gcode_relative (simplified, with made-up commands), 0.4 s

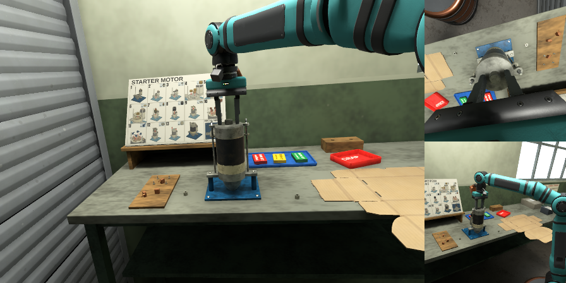R 726 38 235, 0 0 -100, 46 89 0, 40. Camera 61 352 385, 90 -35 -28, -38 -92 -8

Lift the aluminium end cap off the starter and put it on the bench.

G91 G1 X0.1 Y0.7 Z-0.6 A0.4 B0.3 C0.0 S0.1
